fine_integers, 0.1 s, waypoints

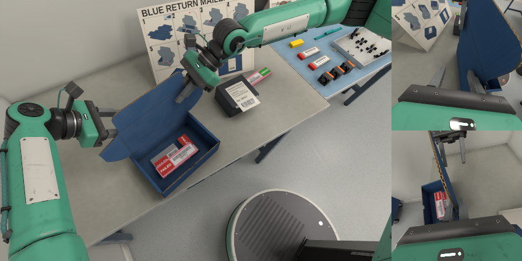R 662 53 196, 22 73 -64, 96 -29 0, 10. L 719 209 185, -23 -73 -64, -95 31 -1, 56. Base. Camera 392 295 690, 29 -35 -89, -75 -66 2
66175,5290,19601,-19822,-14645,-9185,996,71860,20900,18507,13861,-19096,6546,5559,0,0,0

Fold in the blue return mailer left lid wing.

66354,5434,19617,-20011,-14526,-9273,806,71813,20949,18472,13894,-19093,6545,5587,43,-62,-1
